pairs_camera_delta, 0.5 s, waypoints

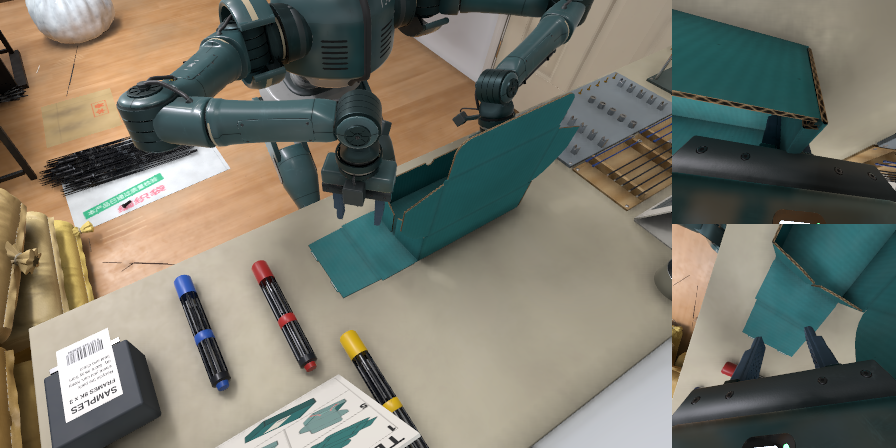R 41 -17 705, 5 59 80, 97 17 -19, 56. L 353 -96 878, 22 81 55, 86 -42 28, 10. Base. Camera 666, -1 -61 -80

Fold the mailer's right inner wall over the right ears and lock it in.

R: position x=-36 y=+31 z=-3 rotation rx=-0.3 ry=-11.5 rz=-16.7 | L: position x=+4 y=+8 z=+11 rotation rx=+0.0 ry=+1.2 rz=-0.3 grip=-2 | base forward=+0 left=+0 turn_left=+0.0
